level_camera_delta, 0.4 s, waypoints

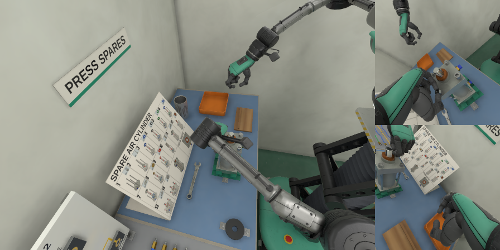R 172 501 657, 0 100 -1, -98 0 -18, 8, tips 17 30 106, 18 64 108, 6 44 74, -10 40 66, -21 39 60. L 62 543 378, 0 100 1, -36 1 -93, 2, tips 17 -34 106, 18 -58 108, 7 -45 63, -10 -43 56, -22 -42 51. Base. Camera 729, -7 74 67, 100 10 0

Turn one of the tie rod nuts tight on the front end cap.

R501500500500500500499t500500500i500500500m500499500r500500500l500500499 L501500499499465500505t500504500i499496500m500500500r500501500l500500500 B500500500
